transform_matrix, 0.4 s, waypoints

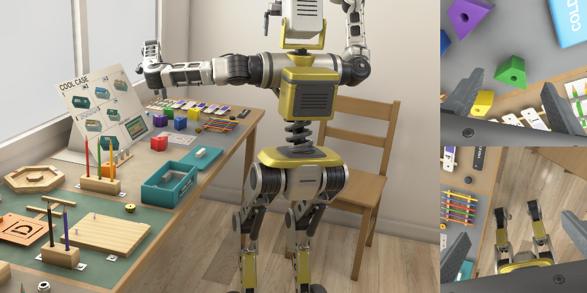R 401 -40 398, 0 0 -100, 0 -100 0, 110. L 463 452 116, 5 -18 -98, 94 35 -1, 70. Base. Camera -1518 621 654, 91 -21 -36, -20 -98 6
right matrix: 1.000 0.000 0.001 0.401 0.000 -1.000 0.001 -0.040 0.001 -0.001 -1.000 0.398; gripper: 0.110
left matrix: -0.344 0.938 0.053 0.463 0.920 0.347 -0.180 0.452 -0.187 -0.013 -0.982 0.116; gripper: 0.070
base: 0.000 0.000 0.000

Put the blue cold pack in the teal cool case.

right matrix: 1.000 0.000 0.000 0.401 0.000 -1.000 0.000 -0.040 0.000 0.000 -1.000 0.398
left matrix: -0.699 0.715 0.033 0.492 0.712 0.699 -0.060 0.514 -0.066 -0.019 -0.998 0.090
